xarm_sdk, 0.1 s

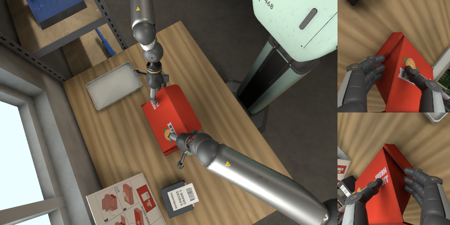R 522 -128 918, 25 28 -93, -61 -70 -37, 49, tips 0 -35 145, 23 32 146, 0 32 147, -23 32 146. L 534 110 918, 22 -31 -93, 53 -76 37, 44, tips 0 33 145, 23 -29 146, 0 -28 147, -23 -34 147. Base. Camera 547 215 1716, -4 -29 -96, -88 47 -11
right.set_servo_cartesian([521.6, -127.5, 918.4, -158.0, -0.3, -40.9])
right.set_gripper_position(331)
right.move_thumb(0.0, -34.8, 145.0)
right.move_index(23.0, 32.0, 146.4)
right.move_middle(0.0, 31.9, 146.6)
right.move_ring(-23.0, 32.3, 146.4)
left.set_servo_cartesian([533.6, 109.6, 917.9, 158.0, -0.3, 34.6])
left.set_gripper_position(296)
left.move_thumb(0.0, 33.4, 144.9)
left.move_index(23.0, -29.2, 146.4)
left.move_middle(0.0, -28.2, 146.7)
left.move_ring(-23.0, -33.9, 146.9)
base.move(0.0, 0.0, 0.0)

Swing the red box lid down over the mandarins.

right.set_servo_cartesian([525.0, -127.5, 915.9, -159.5, -0.2, -40.9])
right.set_gripper_position(399)
right.move_thumb(0.0, -40.9, 145.0)
right.move_index(23.0, 39.6, 146.4)
right.move_middle(0.0, 39.6, 146.6)
right.move_ring(-23.0, 37.8, 146.4)
left.set_servo_cartesian([532.2, 117.7, 924.0, 158.4, -0.2, 35.6])
left.set_gripper_position(290)
left.move_thumb(0.0, 32.0, 144.9)
left.move_index(23.0, -29.4, 146.4)
left.move_middle(0.0, -29.5, 146.7)
left.move_ring(-23.0, -30.1, 146.9)
base.move(-0.1, -0.1, 0.0)
